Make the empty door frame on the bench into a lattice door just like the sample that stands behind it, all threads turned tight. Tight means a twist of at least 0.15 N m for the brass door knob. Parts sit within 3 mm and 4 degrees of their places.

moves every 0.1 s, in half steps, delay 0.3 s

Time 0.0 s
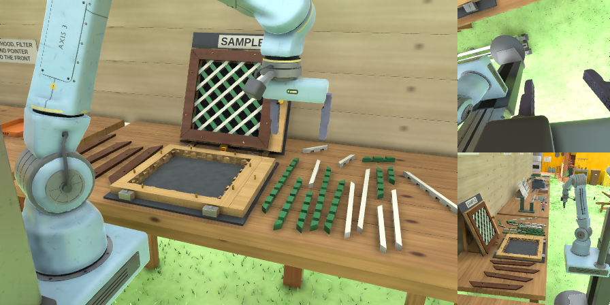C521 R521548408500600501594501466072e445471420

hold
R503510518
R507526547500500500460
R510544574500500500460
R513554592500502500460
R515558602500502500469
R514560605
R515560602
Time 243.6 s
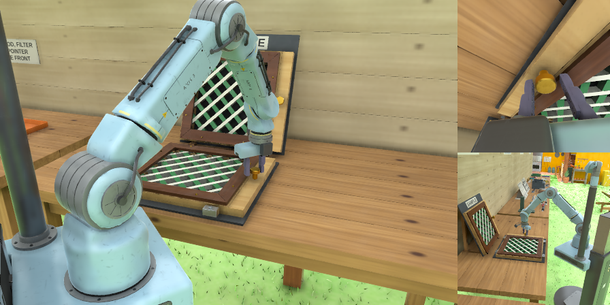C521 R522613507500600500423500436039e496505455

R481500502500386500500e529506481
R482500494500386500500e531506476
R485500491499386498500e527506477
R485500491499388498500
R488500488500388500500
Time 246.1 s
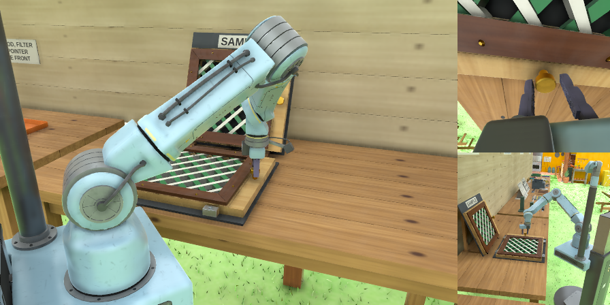C521 R519613499500600500499500600039e521515433

hold
hold
R498500501500508500500
R492502501500548500500e463468525
R487502501501590502500e423442550
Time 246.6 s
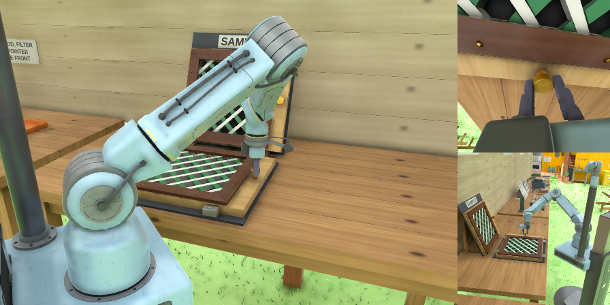C521 R519613500500600500499500600028e521515434

R486502504500606500500e423448550
R488500507500610500500e443470540
R489500509500612500500
R489500511500614500500
R493500514501614502500
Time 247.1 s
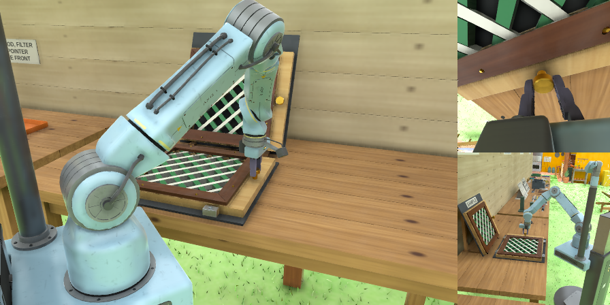C521 R517613500500600500551500586028e510507441

R495500515501614502500
R497500514501616502500
R502500514501614502500
R504502514499614503500
R507502512501614502500
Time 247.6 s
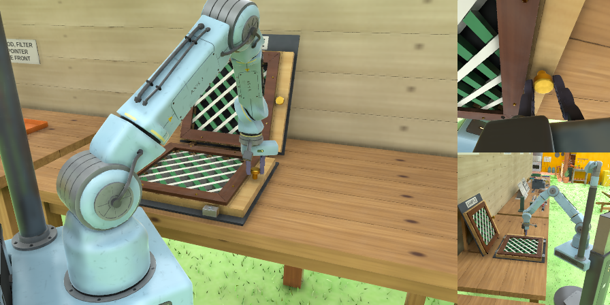C521 R515613503500600500600500497028e499503449

R508502509501614502500
R510502509501614502500
R513502505503614501500
R513502501503616501500
R513502499503614501500
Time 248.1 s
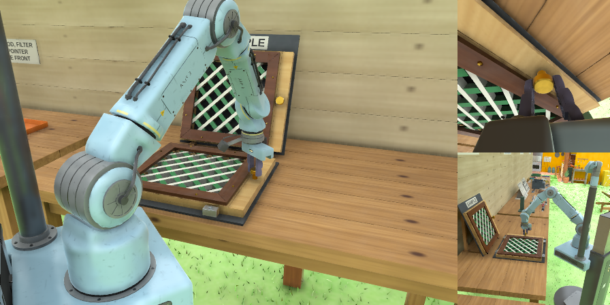C521 R517613507501600499545499411028e489503457

R511502495503614501500e479504518
R512502493503614501500e478504516
R509502490502616499500e473504518
R508502488502614499500e467506520
R505502487502614499500e466506521
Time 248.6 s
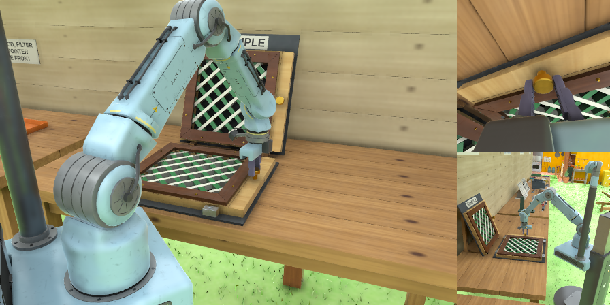C521 R521613507500600499435499424028e481505465

R503502486499614498500
R500502485499614498500
R496502484500614500500
R495502487500608500500
R494502492499570498500
